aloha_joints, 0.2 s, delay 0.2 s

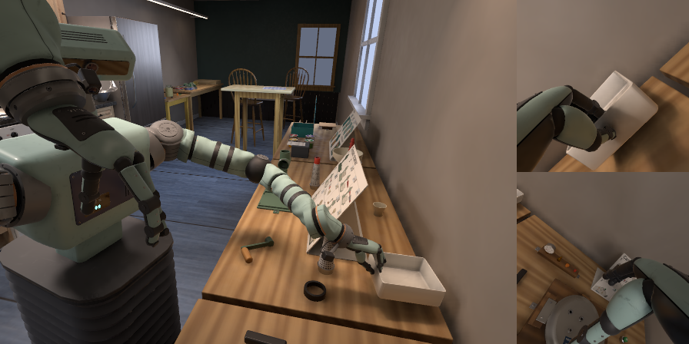R joints 113 86 -59 110 131 -114 90, 462 -252 441, 0 0 -100, 100 0 0, 81, tips 13 -10 103, 18 89 104, 3 90 105. L joints 68 44 -62 69 34 -66 96, 724 260 77, 35 12 -93, -88 -29 -37, 0, tips 13 -35 103, 19 -45 105, 5 -44 105. Torso joints 227. Base. Camera 695 -427 598, -38 84 -37, 91 42 2
[1.190, 0.765, -1.085, 1.206, 0.598, -1.147, 1.679, 0.00, 0.013, -0.035, 0.103, 0.019, -0.045, 0.105, 0.005, -0.044, 0.105, 1.966, 1.495, -1.036, 1.916, 2.294, -1.985, 1.562, 1.00, 0.013, -0.010, 0.103, 0.018, 0.089, 0.104, 0.003, 0.090, 0.105, 0.227, 0.000, 0.000, 0.000]

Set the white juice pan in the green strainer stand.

[1.196, 0.779, -1.073, 1.232, 0.616, -1.173, 1.675, 0.00, 0.020, -0.071, 0.079, 0.015, -0.024, 0.093, 0.003, -0.025, 0.092, 1.966, 1.497, -1.036, 1.918, 2.295, -1.985, 1.563, 1.00, 0.013, -0.010, 0.103, 0.018, 0.089, 0.104, 0.003, 0.090, 0.105, 0.227, 0.000, 0.000, 0.000]
